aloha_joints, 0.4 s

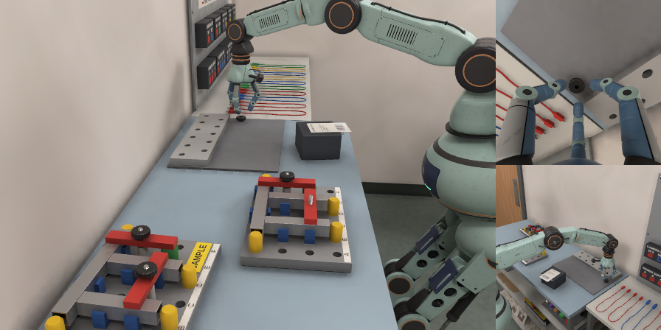R joints 23 60 41 4 72 -43, 622 -266 908, 0 1 -100, 95 32 0, 43, tips 0 -29 147, 25 15 147, -25 15 147. Torso joints 277. Base. Camera 425 1221 1370, 11 -91 -41, -99 -12 0
[0.399, 1.052, 0.707, 0.067, 1.261, -0.744, 0.30, 0.000, -0.029, 0.147, 0.025, 0.015, 0.147, -0.025, 0.015, 0.147, 0.277, 0.000, 0.000, 0.000]

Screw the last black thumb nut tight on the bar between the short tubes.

[0.404, 1.078, 0.689, 0.064, 1.244, -0.752, 0.30, 0.000, -0.029, 0.147, 0.026, 0.014, 0.147, -0.025, 0.015, 0.147, 0.277, 0.000, 0.000, 0.000]
